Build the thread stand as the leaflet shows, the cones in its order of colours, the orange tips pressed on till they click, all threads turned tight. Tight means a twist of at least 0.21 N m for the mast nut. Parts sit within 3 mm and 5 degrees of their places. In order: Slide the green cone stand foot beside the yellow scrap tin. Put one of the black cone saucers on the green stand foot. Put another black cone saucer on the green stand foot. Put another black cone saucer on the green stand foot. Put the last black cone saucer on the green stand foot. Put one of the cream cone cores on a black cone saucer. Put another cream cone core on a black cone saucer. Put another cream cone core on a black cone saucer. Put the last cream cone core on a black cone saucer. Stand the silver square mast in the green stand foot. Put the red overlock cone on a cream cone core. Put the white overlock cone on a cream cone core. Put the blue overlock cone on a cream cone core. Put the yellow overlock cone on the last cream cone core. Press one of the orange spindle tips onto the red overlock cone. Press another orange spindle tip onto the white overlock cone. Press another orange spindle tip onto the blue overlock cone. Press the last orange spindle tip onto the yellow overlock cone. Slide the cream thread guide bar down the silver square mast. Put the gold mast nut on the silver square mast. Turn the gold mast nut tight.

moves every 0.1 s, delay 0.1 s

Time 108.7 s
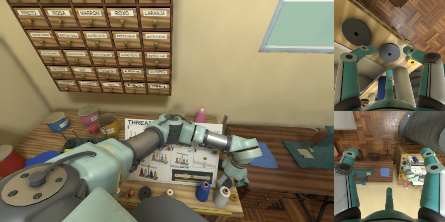C540 R614532247500600500417500556142t500418647i571541647m429541647e621504184 L569663322500600500587500451070t500543646i537478646m463478647e501592335

L498506498
L499506499
L498506500
L499506500e502501498
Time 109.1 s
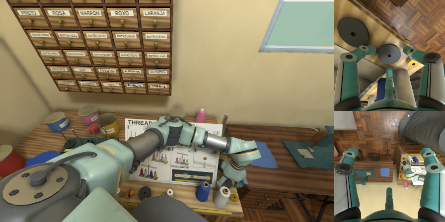C540 R614532247500600500417500556142t500418647i571541647m429541647e621504184 L569665322500600500587500452070t500543646i537478646m463478647e501594335

L499507500e503498499
L499506499
L499505499
L498499500
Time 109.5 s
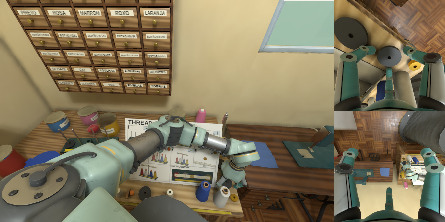C540 R614532247500600500417500556142t500418647i571541647m429541647e621504184 L569667322500600500587500451070t500543646i537478646m463478647e501593335

L498498500
hold
Lm499501500
hold
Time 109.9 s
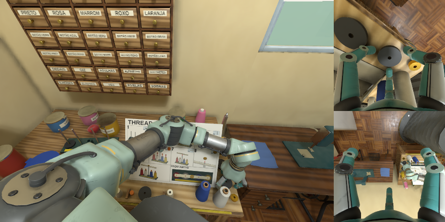C540 R614532247500600500417500556142t500418647i571541647m429541647e621504184 L569667322500600500587500451070t500543646i537478646m463478647e501593335

hold
Lt500496500i497502500m504502499
Li496502501m505502500
Lt500495500i496502500
Lt500495500i496502500m504502500
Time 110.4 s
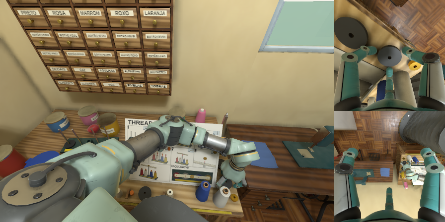C540 R614532247500600500417500556142t500418647i571541647m429541647e621504184 L569667322500600500587500452064t500540646i535480647m466480646e501593335

Li496503500m504502500
Lt500495500i496503500m504502500
Lt500496500i496502500m504502500
Lt500495500i496502500m504502500
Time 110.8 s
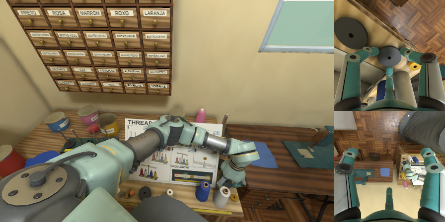C540 R614532247500600500417500556142t500418647i571541647m429541647e621504184 L569667322500600500587500452054t500535646i530483647m470482647e501593335

Lt500499500i499500500m500501500
Lt500497499i495503499m505503499
Lt500494498i491505497m509505497
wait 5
L499485499
L498470499
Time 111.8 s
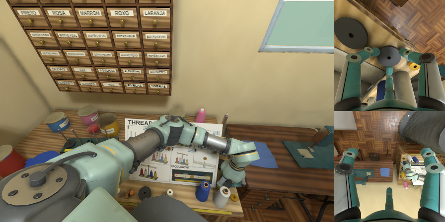C540 R614532247500600500417500556142t500418647i571541647m429541647e621504184 L569667322500600500587500452051t500533646i529483646m471483646e501593335

L498452499
L498440500e500467514
L495431500e500462515
L490428501500500500500
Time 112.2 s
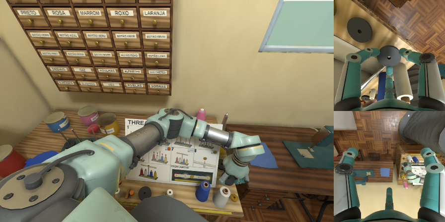C540 R614532247500600500417500556142t500418647i571541647m429541647e621504184 L569655321500600500587500451051t500533646i529483646m471483646e501586338

L480430502
L467435505500499500500
L452446507500494500500
L441458510500488500500
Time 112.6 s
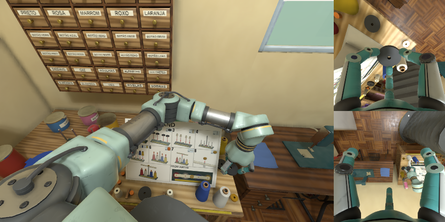C540 R614532247500600500417500556142t500418647i571541647m429541647e621504184 L564632322501600500588500452051t500533646i529483646m471483646e497572345

L432472511500485501500
L428481512500485501500e436497518
L426487512500486501500
L426489512499486501500
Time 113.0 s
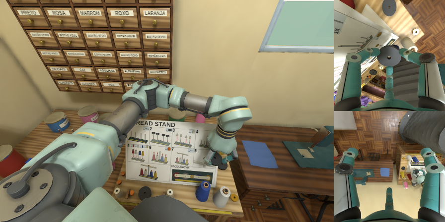C540 R614532247500600500417500556142t500418647i571541647m429541647e621504184 L544621326501600501593499464051t500533646i529483646m471483646e479566352

L426489512499487500500i493505498
L426489512500487500500
L425489512500487500500
L425489511500487501500
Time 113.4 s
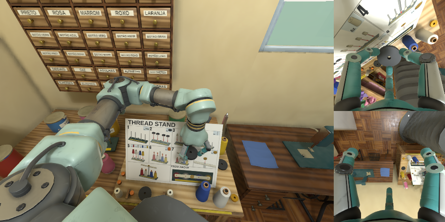C540 R614532247500600500417500556142t500418647i571541647m429541647e622504184 L521618330501600500598499479051t500533646i529484646m471483646e455566355

L425489512500487501500
L426489512500487501500
L427489513500487501500
L427489514500487500500
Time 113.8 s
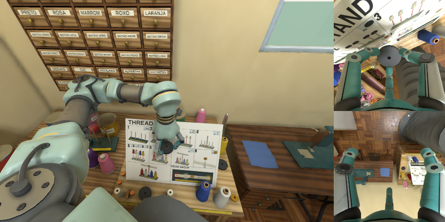C540 R614532247500600500417500556142t500418647i571541647m429541647e622504184 L497615334501600501600499493051t500533646i529484646m472483646e428563350

L427489515499487500500
L427489517500487500500
L428489518500487501500
L429489520500488501500
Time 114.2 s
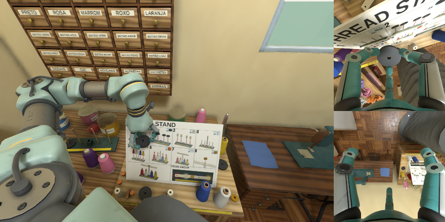C540 R614532247500600500417500556142t500418647i571541647m429541647e622504184 L473611339501600500600499508051t500533646i529484646m472483646e403558336

L430489521500487501500
L430489522500487500500
L430489524500487500500
L430488525500487500500
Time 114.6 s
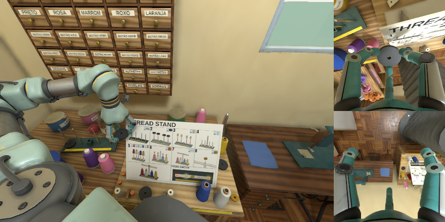C540 R615532247500600500417500556142t500418647i571541647m429541647e622504185 L448608348501600500597499524051t500533646i529484646m472483646e383552315

L430488525500487501500
L430488525501488501500
L430489525501488501500e488495476
L431489525501487500500
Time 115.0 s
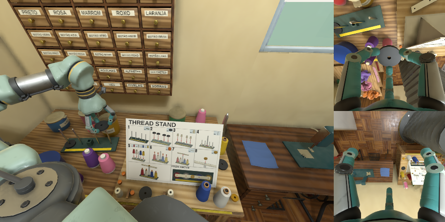C540 R615532247500600500417500556142t500418647i571541647m429541647e623504185 L428605355501600500593499537051t500533646i529484646m472483646e377549306

L431489525500487500500
L431489525500487500500
L430491525500486501500
L431495525501485501500e502500505
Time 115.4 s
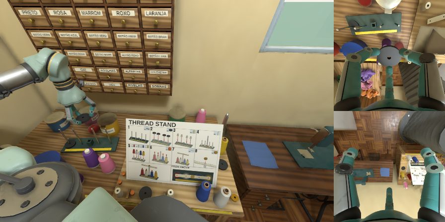C540 R615532247500600500417500556142t500418647i571541647m429541647e623505185 L405602364501600500587499550051t500533646i529484646m472483646e375548300

L435506524501486501500
L442521521501488501500
L455540516500492501500
L468554511
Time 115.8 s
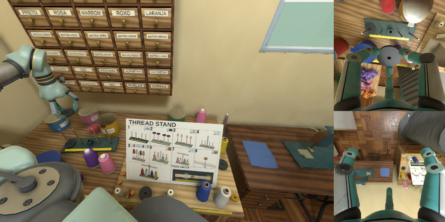C540 R615532247500600500417500556142t500418647i571541647m429541647e623505185 L384603372502600500578499563051t500533646i529484646m472483646e376548302

L483560506
L492558503
L498547500
L500535499
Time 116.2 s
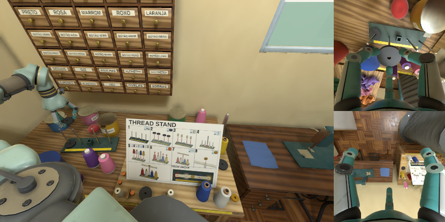C540 R615532247500600500417500556142t500418647i571541647m429541647e623504184 L376622375501600499576500565051t500533646i529484646m472483646e378551306

L500520498
hold
L500502498t500494498i491504497m507505498
L500500498501500500500
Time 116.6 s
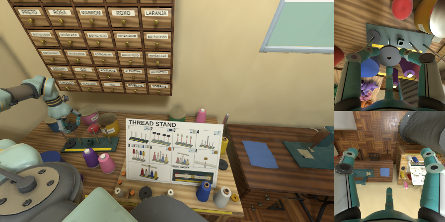C540 R615532247500600500417500556142t500418647i571541647m429541647e623505184 L375631376501600500576500565051t500533646i529484646m472483646e378553308

hold
hold
L501498499
hold
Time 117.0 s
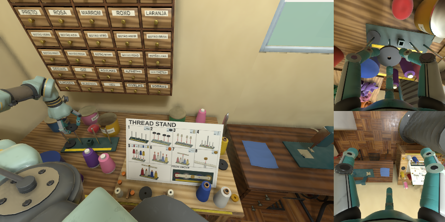C540 R615532247500600500417500556142t500418647i571541647m429541647e623504185 L375632375501600501576499565051t500533646i528484646m471484646e378553307

Li493505498m508503498
hold
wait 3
L501498498
L502498498
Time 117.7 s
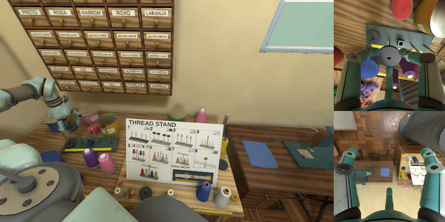C540 R615532247500600500417500556142t500418647i571541647m429541647e623504185 L375632376501600501576499565051t500533646i529484646m471483646e378553308

hold
L501498498
hold
L500498498
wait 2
L500498499500500501500
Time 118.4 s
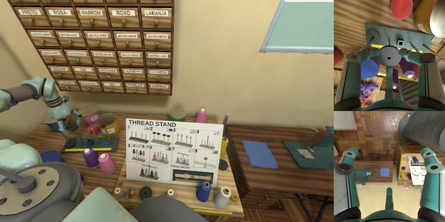C540 R615532247500600500417500556142t500418647i571541647m429541647e623504185 L376632375501600501576499565051t500533646i529484646m471483646e378553307

L500500499
L500502499
L500504498
L500505498
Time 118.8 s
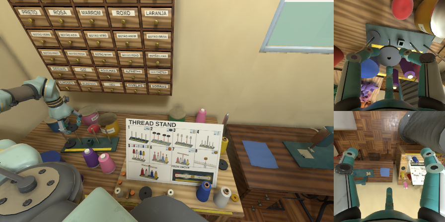C540 R615532247500600500417500556142t500418647i571541647m429541647e623504185 L376632375500600500576500565051t500533646i529484646m471483646e378553308

L500505498
hold
hold
hold
